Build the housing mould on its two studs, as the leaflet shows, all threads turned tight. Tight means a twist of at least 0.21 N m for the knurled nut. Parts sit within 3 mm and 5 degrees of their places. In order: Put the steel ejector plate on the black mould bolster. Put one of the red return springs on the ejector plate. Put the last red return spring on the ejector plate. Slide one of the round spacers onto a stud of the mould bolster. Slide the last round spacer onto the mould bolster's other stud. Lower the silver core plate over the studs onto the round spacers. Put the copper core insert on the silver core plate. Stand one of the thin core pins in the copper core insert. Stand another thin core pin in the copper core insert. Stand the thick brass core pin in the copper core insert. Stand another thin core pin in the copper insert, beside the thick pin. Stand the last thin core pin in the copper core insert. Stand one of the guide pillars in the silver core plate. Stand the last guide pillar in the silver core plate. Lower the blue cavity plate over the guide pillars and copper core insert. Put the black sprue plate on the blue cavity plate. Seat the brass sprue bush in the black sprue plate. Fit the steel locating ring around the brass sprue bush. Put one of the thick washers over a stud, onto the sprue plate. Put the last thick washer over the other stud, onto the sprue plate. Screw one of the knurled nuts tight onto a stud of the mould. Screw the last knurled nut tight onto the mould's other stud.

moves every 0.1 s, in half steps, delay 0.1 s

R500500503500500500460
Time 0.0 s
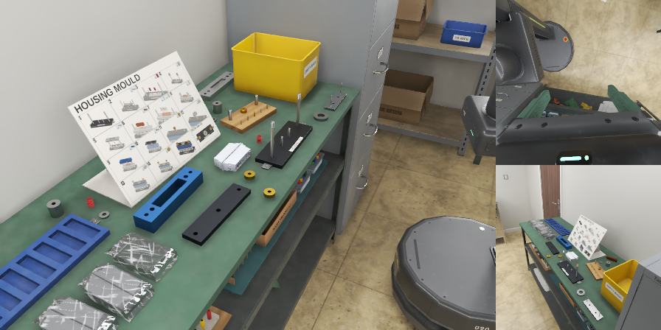C536 R675611470500600500480500402110e703518551

R499502508500498500460
R495504517500494500460
R490508536500486500500
R486514557500478500460
R481520576500468500467
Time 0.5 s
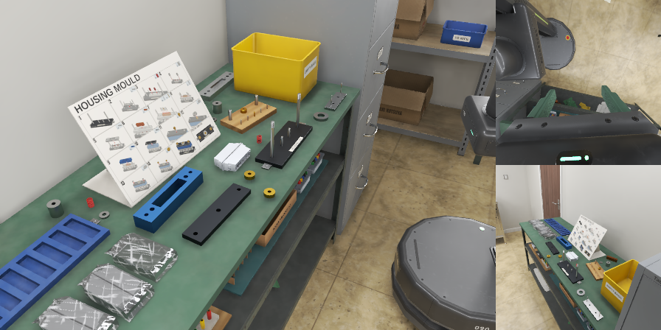C536 R673613477500600500490500401070e704518556

R477524591500460500500
R475526598500454500500
R475526598500450500500
R475526598500448500500
R475526598501446502500
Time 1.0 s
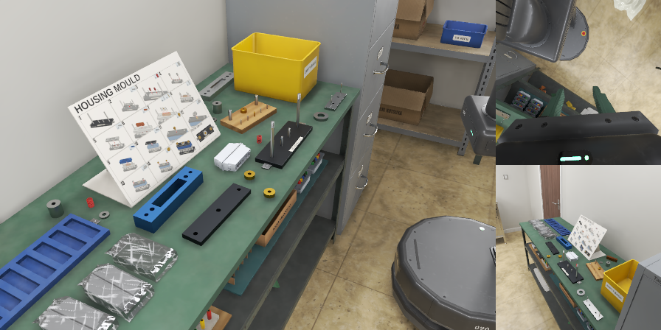C536 R667621503501600499534499406054e712521572

R475526598501444502500
R474528599501444502500
R472528598501442502500
R474526597503442500500
R472526598503442500500
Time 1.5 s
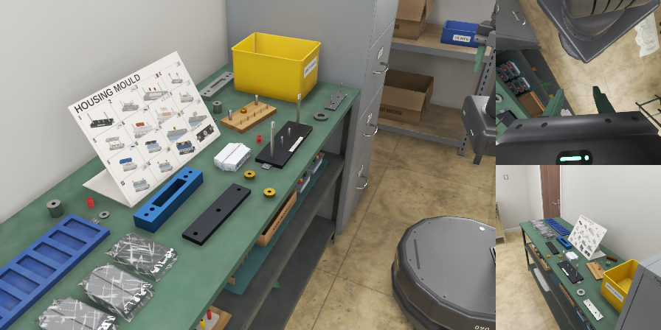C536 R660628530500600499578499437054e729524572

R474528599501440502500
R472528598501440502500
R472526598503442500500
R471526599503442500500
R470528602501444502500
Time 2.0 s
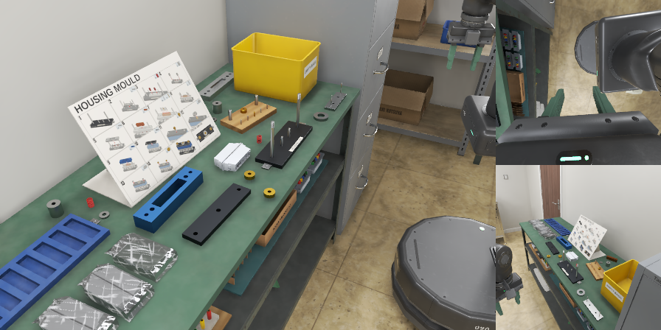C536 R653636556501600499599499488054e725520550

R472528601501446502500
R472526601504448502500
R472526601504450502500
R472528601503452500500
R474526594503458500500
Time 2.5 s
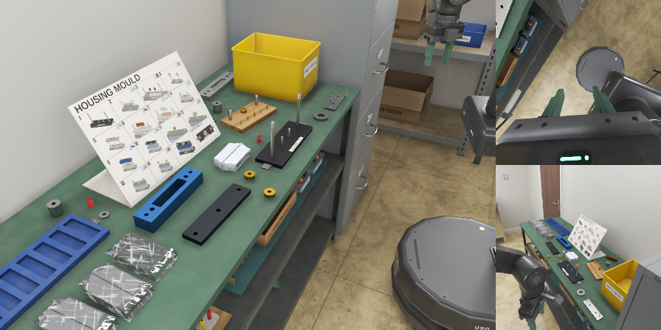C536 R646643583500600499593500536054e699518548

R477522581503466500500
R484516561501474502500
R490510539501484502500
R495506519502492499500
R498502507
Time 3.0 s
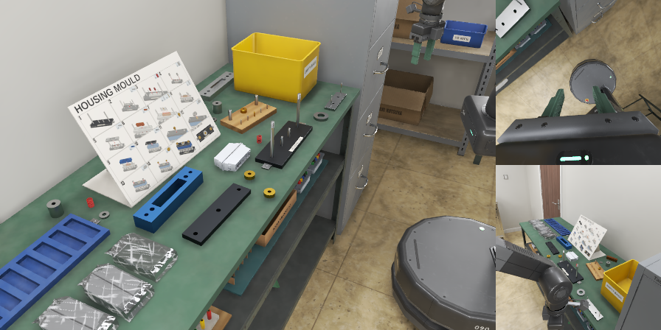C536 R643647598500600499583500555054e686519556

hold
hold
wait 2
R500498497
hold
hold
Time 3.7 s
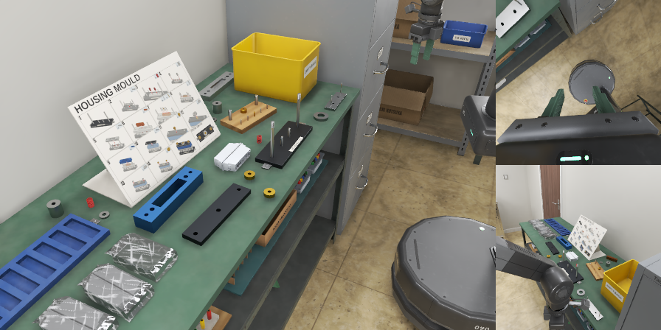C536 R642647598500600500583500555054e687519556

hold
B501502499
B505506497
B511512495
B517519493
B522525490
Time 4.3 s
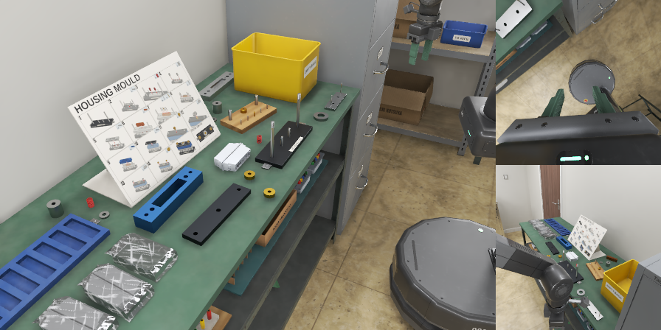C536 R638647595500600500584500554054e681519552

B526530488
B531535486
B535539484
B538543482
B541546481
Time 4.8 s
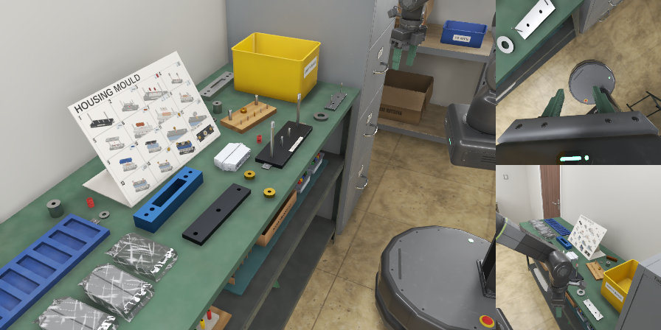C536 R620647584500600500587500549054e660519539

B543548480
B545550479
B546551478
B546552478
B546551479
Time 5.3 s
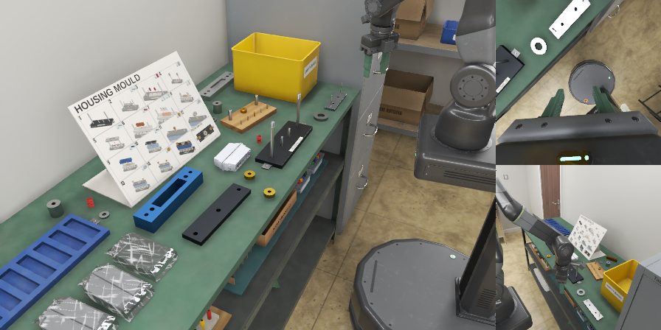C536 R592647570500600500591500542054e630519522

B545550479
B543549480
B541546481
B538543482
B535539484
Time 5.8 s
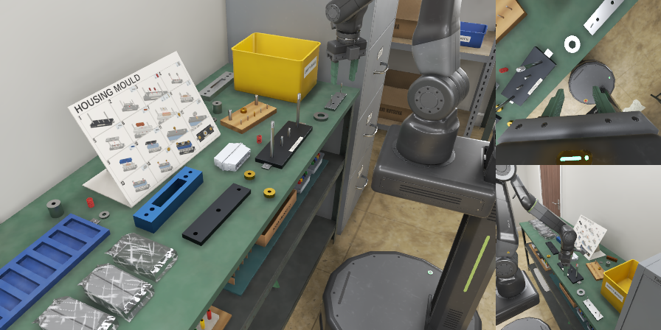C536 R566647559500600500594500535054e599519508

B531535486
B526530488
B521524490
B517518492
B512513494
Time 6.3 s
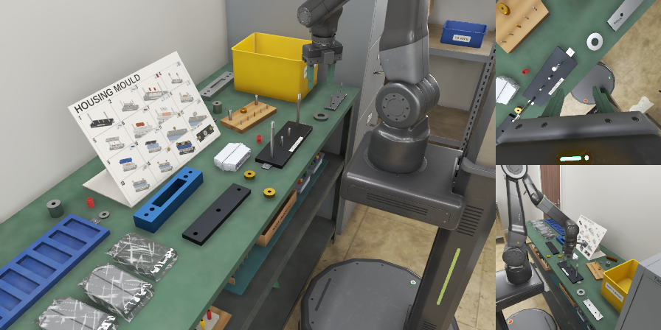C536 R550647553500600500595500530054e581519501

B506507497
hold
hold
hold
hold
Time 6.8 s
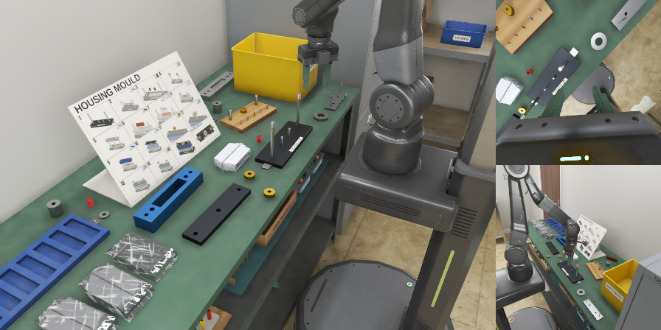C536 R549647553500600500595500530054e579519500

hold
R505504506500502500500
R510510515500506500500
R516520530500510500500
R523530546500516500500
R530540561500522500500
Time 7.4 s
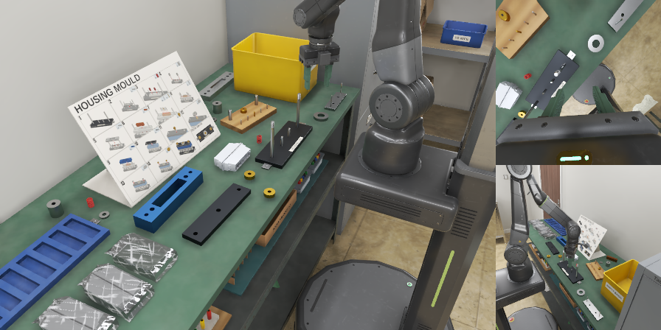C536 R551651558500600500597500524054e575521507

R537546570502528499500
R540548573502532499500
R540548573501532502500
R538546572501534502500
R538546572502534499500
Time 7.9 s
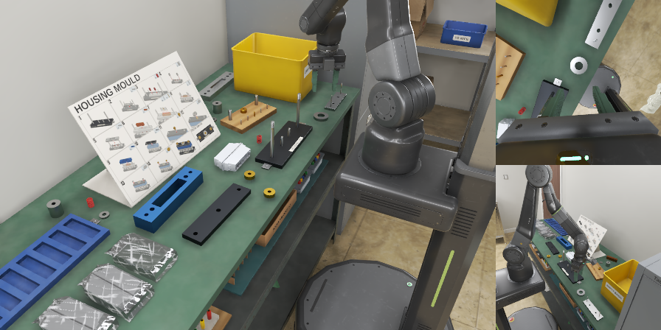C536 R561664578499600499600501496054e570529530

R538546572502534499500
R538548572502534499500
R538548572502532499500
R537546570502528499500
R532540561502524499500
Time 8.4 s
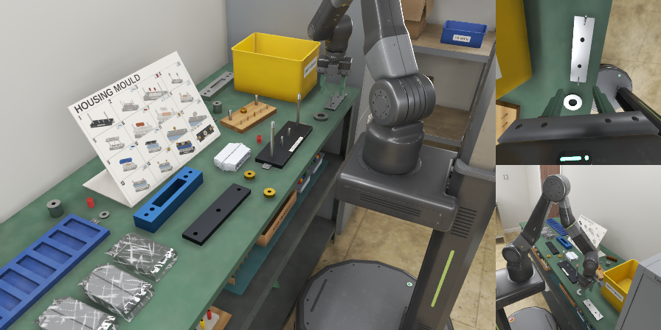C536 R571677598500600499594500465054e571541552

R528532549502518499500
R519520534502512499500
R512512519501508502500
R505504506
hold
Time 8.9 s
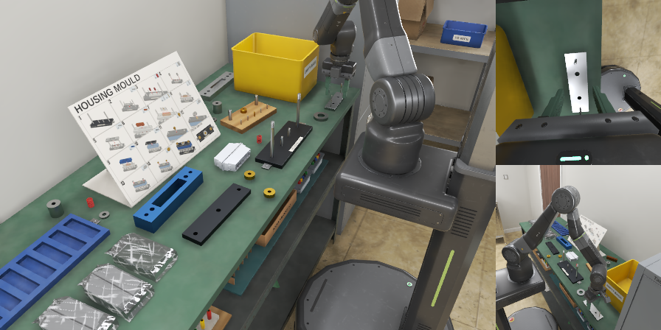C536 R577684609500600500588500453054e573547560

hold
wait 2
R499506498
R499512498500500497500
R500520497
R500524497
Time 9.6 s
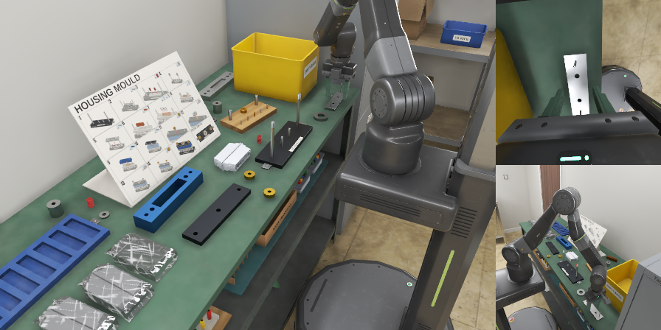C536 R577686609501600500588499453054e572549561

R500520497
R502512499
R500506497
hold
hold
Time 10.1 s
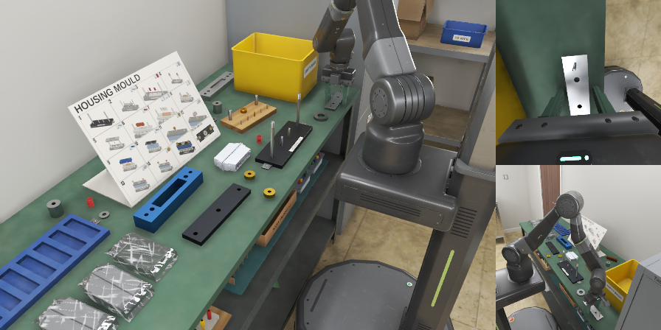C536 R577691609501600500588499453054e572551563

R500498497500498500460
R502498499500498500460
R500498500500500500460
hold
R500498497
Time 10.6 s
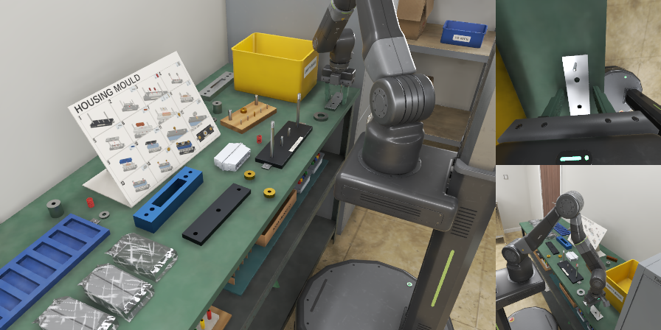C536 R577690609501600500588499453048e572551564

R500498497500500500460
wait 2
R500496497
R499488496
R497478490
R488470471
R478462449
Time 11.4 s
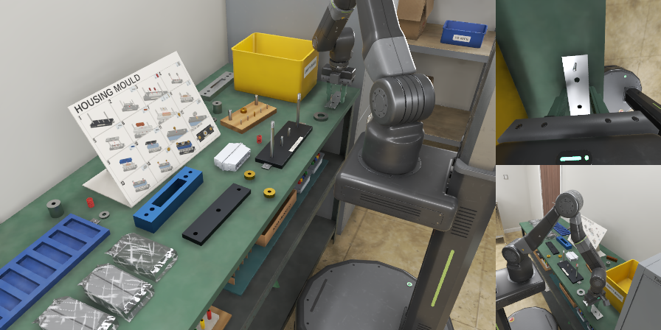C536 R576688608501600500588499453040e571548560

R472460428
R466462415
R464466409
R464468406
R464472406
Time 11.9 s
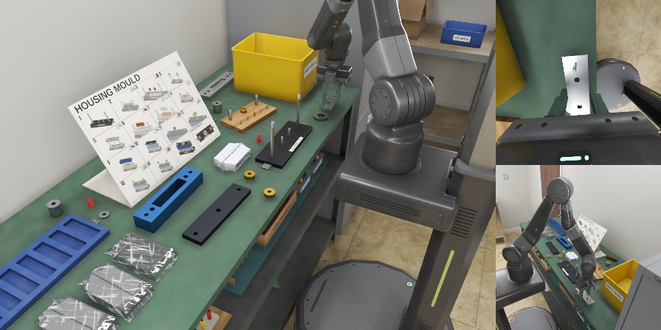C536 R568679586501600500588499453040e567536543

R464474406
R463476407
R462476406
R459478405
R457482406
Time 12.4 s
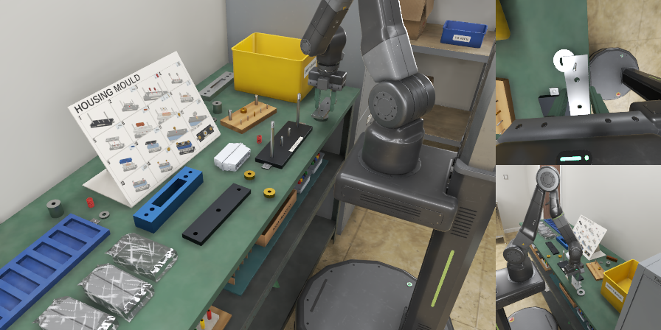C536 R557673561501600500588499453040e563528523

R451486409
R443490415
R432500429
R422508446
R423516476
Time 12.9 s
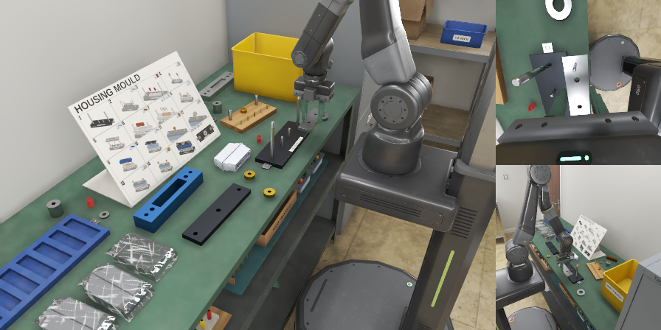C536 R542671538501600500588499453040e555526509

R433520502
R454518513
R474510513
R491504507501500502500
hold
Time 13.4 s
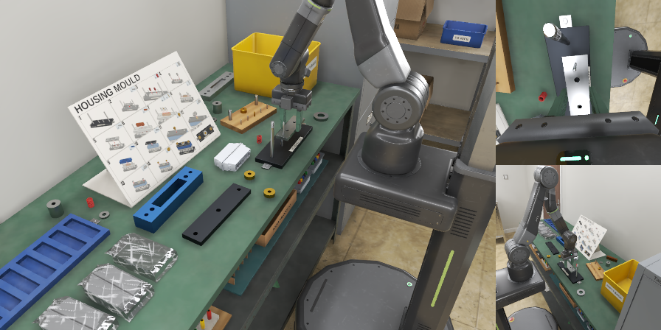C536 R528676539501600500588499453040e546531511

hold
R502496499
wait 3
R503496500
hold
hold
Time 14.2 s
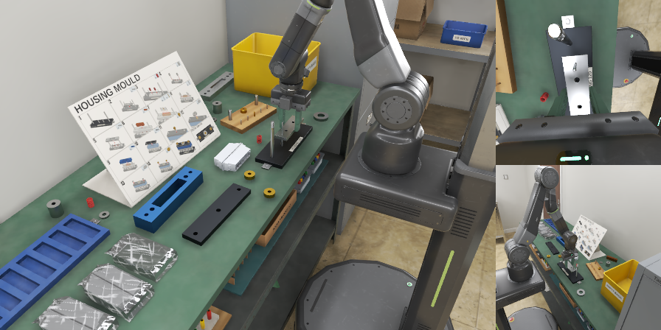C536 R529676539501600500589500453040e546531511

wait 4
R495500497
R487502493
R485504494
R489504496498500501500
R496502498
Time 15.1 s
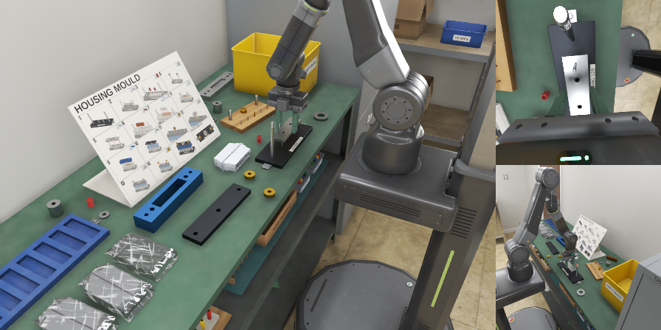C536 R526677538501600500588499453040e544532511

hold
hold
hold
R500500500
R500504500
R502506499
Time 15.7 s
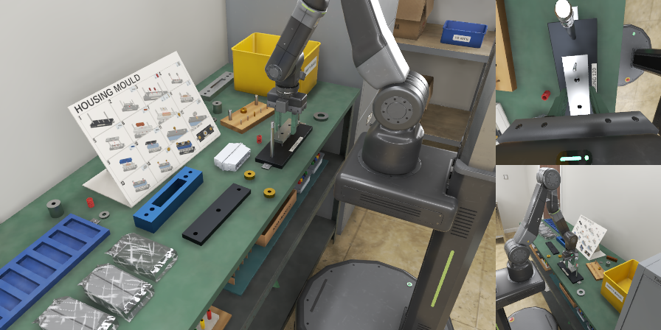C536 R525679538500600499588499453040e542533512

R502506499
R502506499
R502504499
hold
R502498499
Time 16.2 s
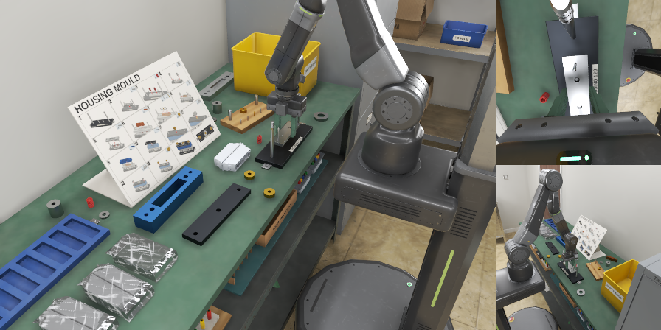C536 R526681538500600499588499453040e540534513

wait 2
R502504499
R502514499
R502522499
R502524499
R502518499
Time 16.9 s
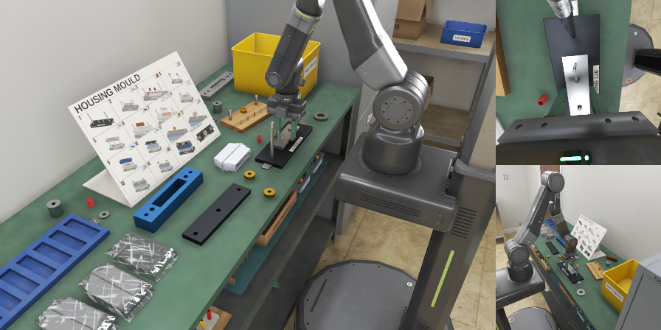C536 R526685538500600499588499453040e535538515

R502510499
hold
hold
R502496499
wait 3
R502500499500500500514
hold
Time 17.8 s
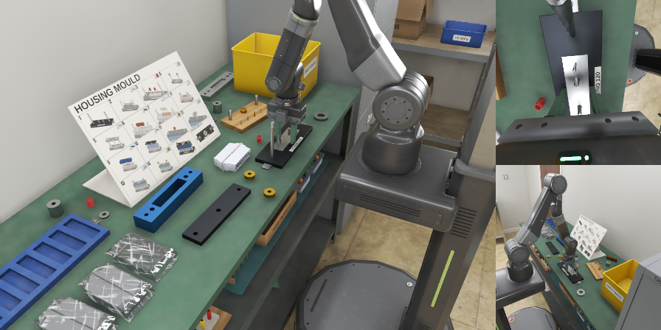C536 R526687538500600499588499453040e534539516

hold
hold
R500498500
R502492499
R502482499500500500476
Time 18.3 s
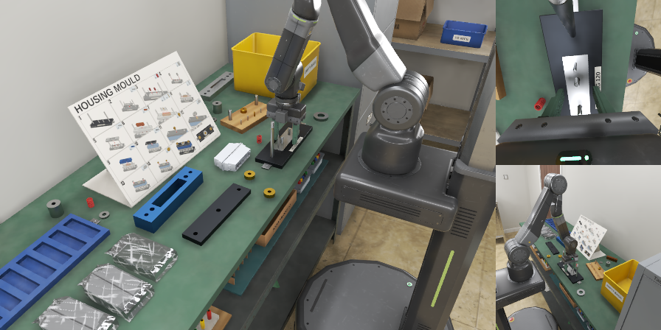C536 R525686538500600499588499453054e535538516

R498462497502498499500
R488440494503494498500
R468430482506490498500
R444434470506486498500
R425446460508484497500
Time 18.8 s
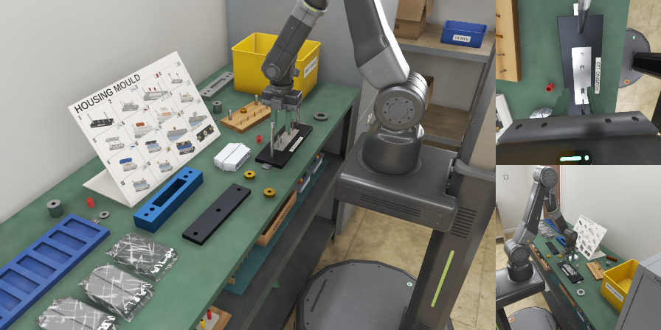C536 R518671534502600503592499460030e546530505

R416460454508482497500
R415472450509482498500
R414480448509482498500
R412488447510480497500
R411494445510480497500
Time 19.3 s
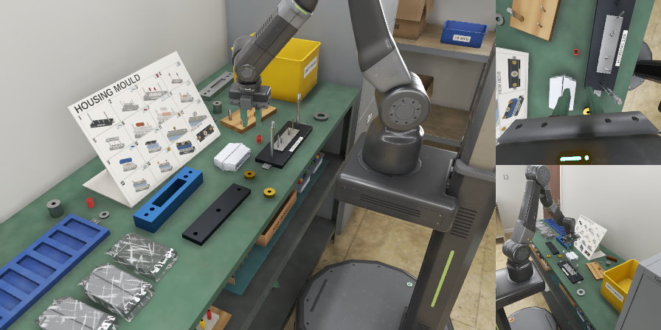C536 R494664520504599513597499477030e541531492

R413498444510480500500
R414500443510478500500
R416504441510478500500
R416506441511478501500
R416508441511478501500
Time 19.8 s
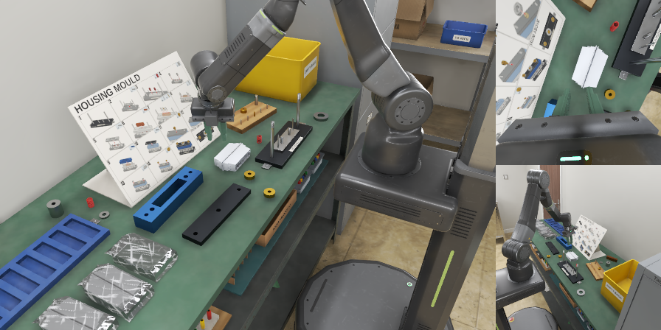C536 R470664504501597524600499497030e529538481

R418508440511478501500
R419508439511478501500
R419508439511478501500
R418510437511478504500
R418508437511478504500
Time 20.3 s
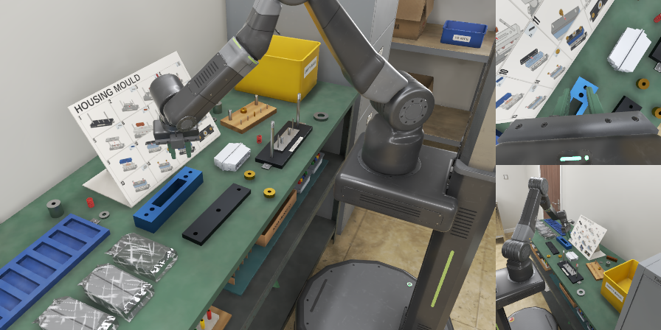C536 R446667487494594535598499518030e517550469

R418506437511478504500
R416506438511478504500
R416504441508478504500
R414500443508480504500
R410500446509482505500
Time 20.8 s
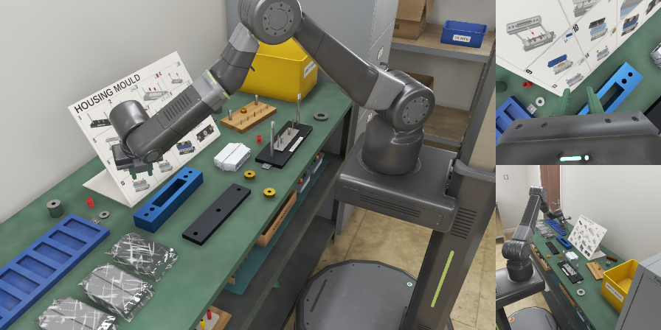C536 R422669469484590542593499537030e507566457

R408502450509482505500
R406512464508482507500
R406522480507482505500
R423536502505486503500
R446546519504492505500
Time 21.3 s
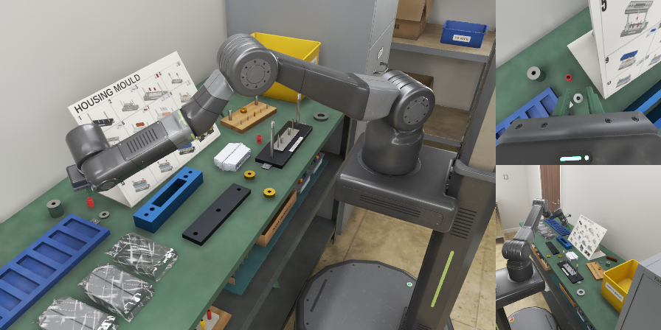C536 R397674461475586545586499551030e496591452

R469540522501496504500
R485526517
R496512511
hold
hold
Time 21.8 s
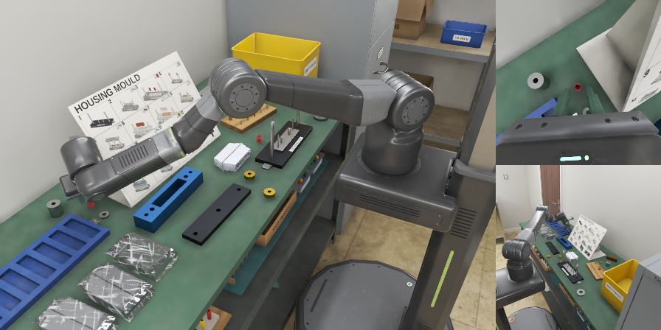C536 R392681465472585545585500553030e493599454

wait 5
R501502504
R498510507501498502500
R494520512
R494522515
R495518514
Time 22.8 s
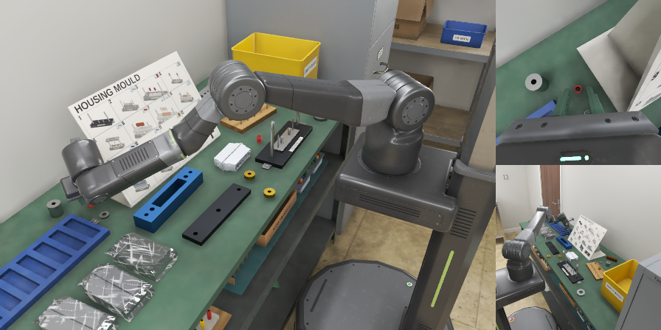C536 R391685467472585545585500553030e492602455

R499512508
hold
R501498502
R503498500500500500470
R503498500
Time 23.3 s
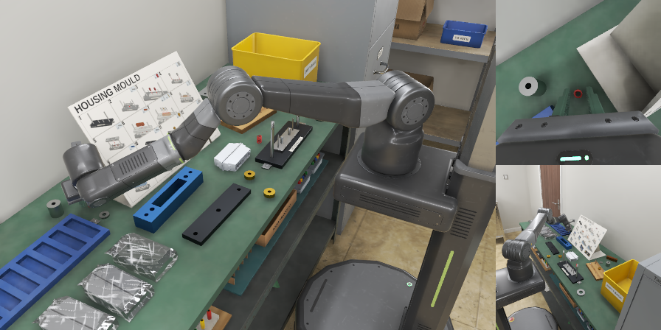C536 R390687468472585545585500553030e491604455

hold
hold
hold
hold
R503494500
R503486500
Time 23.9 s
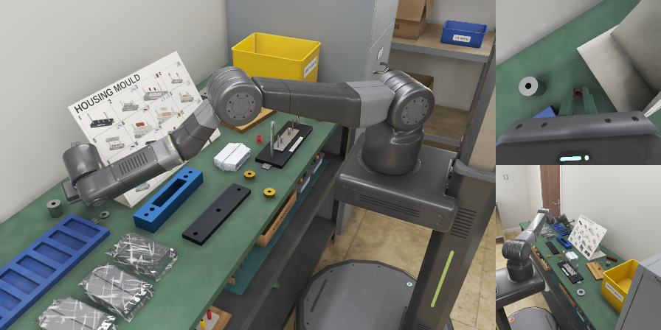C536 R390687468472585545585500553015e491604455

R504472499
R512450493
R525432483500502500500
R550426476500508500500
R574432475500514500500
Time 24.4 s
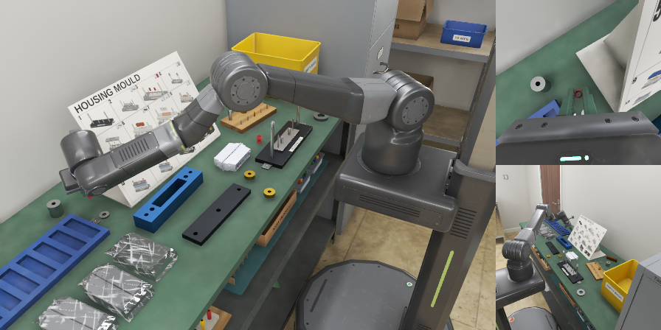C536 R396674464473585546586500551015e496590454

R594444490500518500500
R604458510500518500500
R606468529499520498500
R604474543499522498500
R602478552502522499500
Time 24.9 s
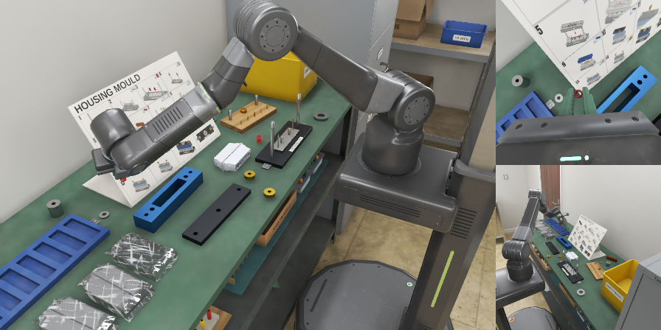C536 R422663468481585549593501536015e510564455

R598480558502522499500
R596482562499524498500
R595484566499524498500
R594486568502524499500
R593488570502524499500
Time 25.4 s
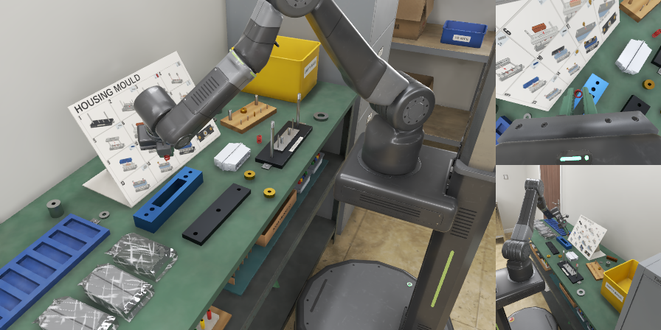C536 R448658485492585553599500515015e521548464

R590488569500524500500
R588490571500526500500
R589492572500524500500
R589496572500524500500
R588496571502524499500
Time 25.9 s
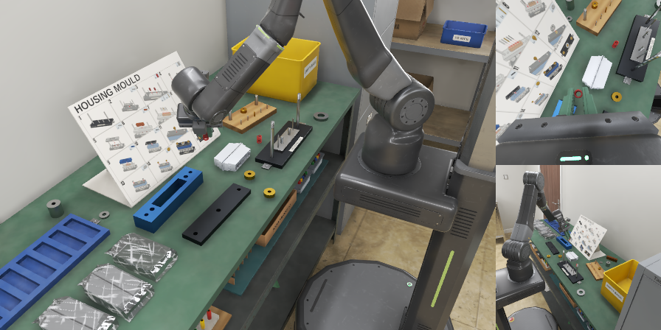C536 R473656505504585553600501492015e531538474

R588498571502524499500
R588502571500522500500
R590504569500522500500
R589506568500522500500
R589510568500520500500
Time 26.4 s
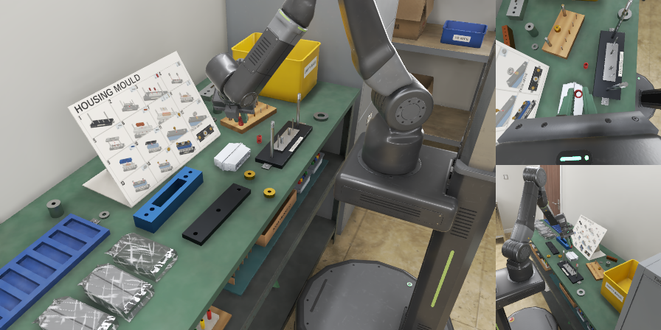C536 R496657524515585551596501470015e538532485

R589516565500520500500
R589520562502518499500
R591528558502516499500
R588536553500516500500
R574542543500510500500
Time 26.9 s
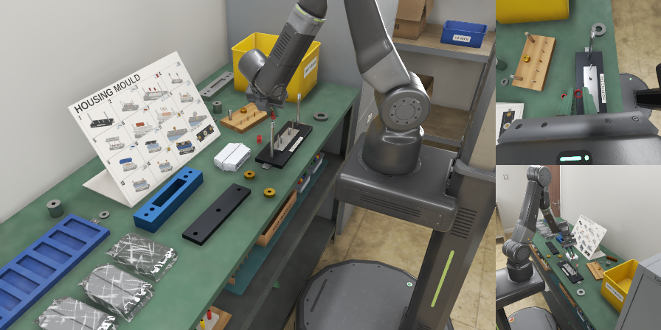C536 R521664541524585547589500455015e540532497

R557546531
R535538516
R517526505
R506514501
hold
